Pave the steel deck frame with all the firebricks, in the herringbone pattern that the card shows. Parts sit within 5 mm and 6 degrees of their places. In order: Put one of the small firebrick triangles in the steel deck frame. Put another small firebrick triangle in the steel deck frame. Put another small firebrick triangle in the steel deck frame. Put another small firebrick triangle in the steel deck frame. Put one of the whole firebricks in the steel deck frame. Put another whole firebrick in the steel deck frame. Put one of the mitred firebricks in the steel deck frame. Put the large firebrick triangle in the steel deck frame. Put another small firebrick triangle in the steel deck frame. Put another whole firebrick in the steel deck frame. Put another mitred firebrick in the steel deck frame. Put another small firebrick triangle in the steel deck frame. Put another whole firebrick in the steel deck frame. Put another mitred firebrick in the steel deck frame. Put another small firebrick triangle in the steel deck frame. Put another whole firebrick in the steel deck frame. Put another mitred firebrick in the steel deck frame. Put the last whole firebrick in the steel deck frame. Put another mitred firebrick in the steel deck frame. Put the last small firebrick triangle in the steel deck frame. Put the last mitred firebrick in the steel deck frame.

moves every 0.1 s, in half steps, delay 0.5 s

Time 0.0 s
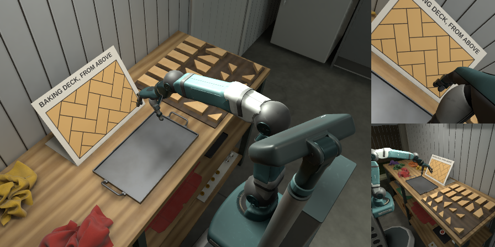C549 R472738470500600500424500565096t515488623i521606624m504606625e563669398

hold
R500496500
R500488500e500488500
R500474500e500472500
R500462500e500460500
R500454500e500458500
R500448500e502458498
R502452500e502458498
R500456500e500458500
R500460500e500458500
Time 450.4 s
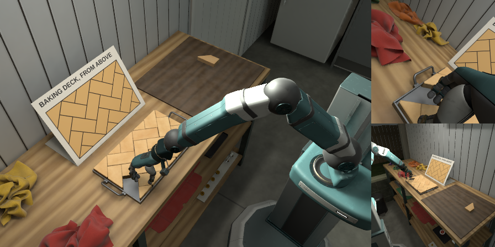C549 R468761406499598482405504530035t515522624i521571625m504572625e568655406

R462496567480534520500
R462496565482532521500
R467498561482530519500
R469498556485526517500
R478498542489518513500
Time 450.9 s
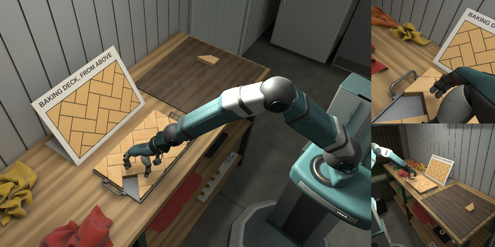C549 R461760417484595473413499550062t515508624i521586625m504586626e566657410

R486498529493512509500
R493498515496506506500
hold
hold
hold
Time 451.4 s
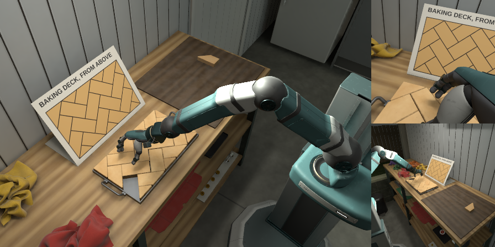C549 R451759432461585466430496571063t515508624i521586625m504586626e563663417

R500500500500500500500 B500500497
B500500489
B500500477
R502500502 B500500464
R502500504 B500500453
B500500444
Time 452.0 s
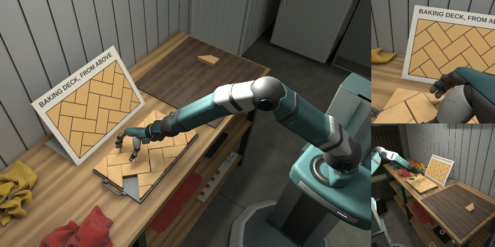C549 R450759435457583466433496574063t515508624i521586625m504586626e562664418

B500500436
R500500500 B500500429
R500500502 B500500424
B500500422
B500500422
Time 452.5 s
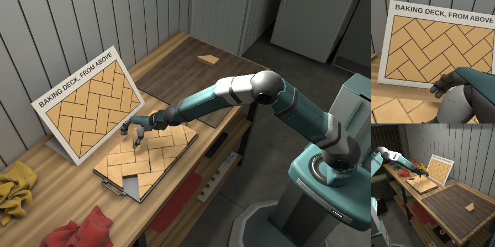C549 R453759454453583470441496581063t515508624i521586625m504586626e563664426

B500500423
B500500426
B500500431
B500500439
B500500448
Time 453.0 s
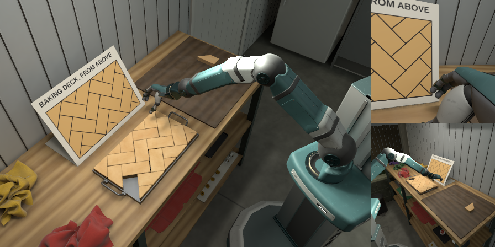C549 R470759503447583484464496593063t515508624i521586625m504586626e569664446

R500500498 B500500457
B500500469
B500500481
R498498500 B501500491
R498498498 B503500488
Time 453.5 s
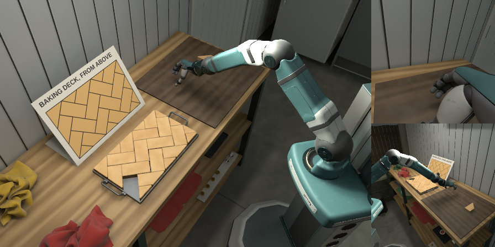C549 R500759544445583498490496599063t515508624i521586625m504586626e580664464

B507500473
R502500502 B511500455
R502502504 B514499443
B516499437
B516499438
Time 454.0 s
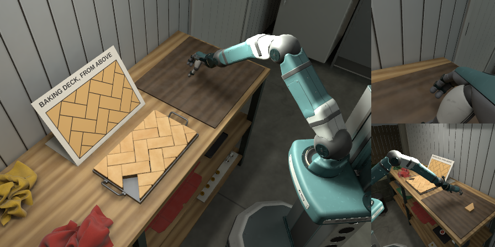C549 R514759558445583504500496600063t515508624i521586625m504586626e585664470

B514499446
B511500459
B506500476
R500498498
R498498498
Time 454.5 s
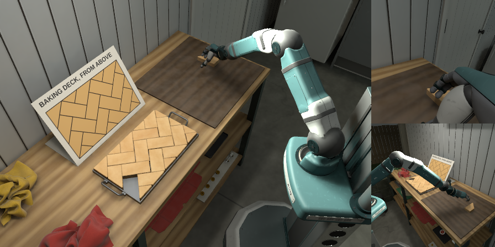C549 R534759577446583513517496598063t515508624i521586625m504586626e590664478

hold
hold
hold
hold
R486514505500498500500
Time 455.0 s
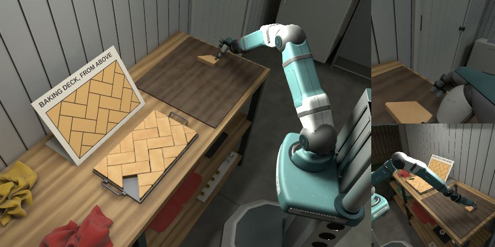C549 R550759589448583520530496595063t515508624i521586625m504586626e593664484

R471528508500496500500
R475538508
R486540505500498500500
R494540501
R498538500500498496500
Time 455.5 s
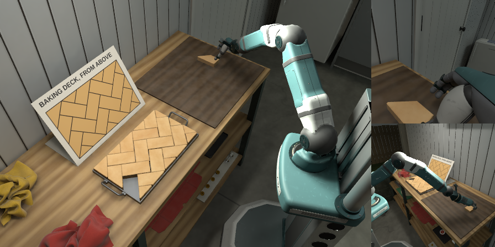C549 R550759589448583520529496596063t515508624i521586625m504586626e593664484

R498524502499490488500
R498508504496482476500
R496500506493472465500
R495498508491464459500
R493498509496458457500
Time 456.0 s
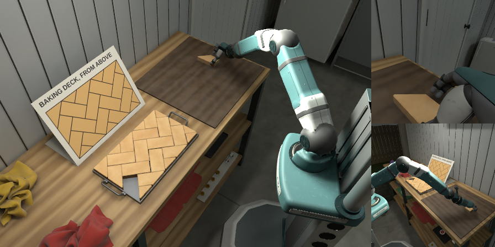C549 R545768590448583518527496596063t515508624i521586625m504586626e590672488

R493498507501456460500
R494498505505454462500
R494498505507454464500i500499500
R492500505509452465500
R492500505513452467500
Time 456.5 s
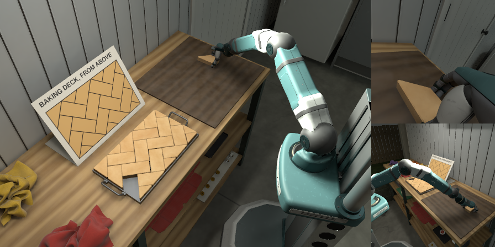C549 R545772591467594505506497600064t515507624i521586625m504586626e589676490

R492502503517452469500
R492502501521454470500i500498501
R490502499522454472500t500502500
R492502499524458474500
R494502500520468480500
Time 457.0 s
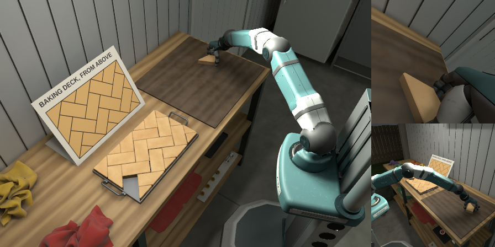C549 R545771593501600502462499593064t515507624i521587625m504586626e587682492

R496502500515478485500
R498500500506492495500i500499499
R500498500496506504500
R502498502489514509500t499503500
R502498504487518511500
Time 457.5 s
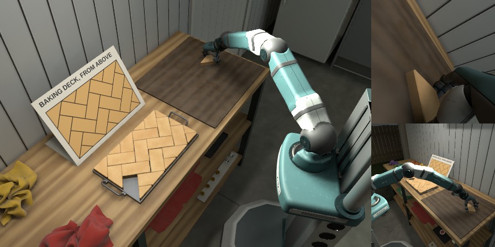C549 R543772594523594526427499568064t515507624i521586626m504586626e585682491

R500498502489516511500
R500500502491512507500
R500500500496508504500t500501500i500501500
hold
Rt501500500
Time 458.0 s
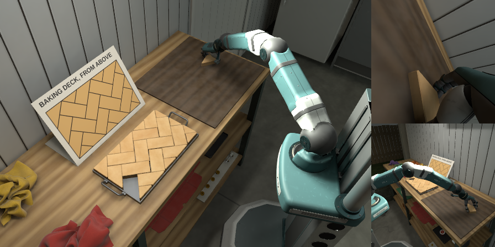C549 R543772595525592529424499565063t515508624i521586625m504586626e585681491

R500500500500500500500t501499500
Rt501500500i500499500m500499500
R500498500498506504500
R500496502493514509500
R500496502491526517500
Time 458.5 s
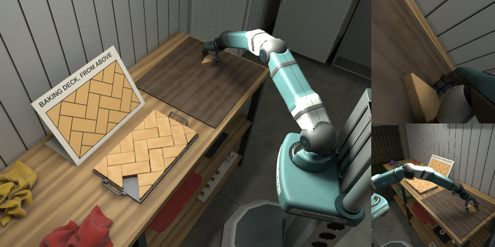C549 R543772595521595521431499572062t514509624i521586625m504586626e585683491

R498496502486534523500
R498494500486536525500
R498494500486536525500
R500496500488530519500
R500498500493520513500
R500500500498510506500
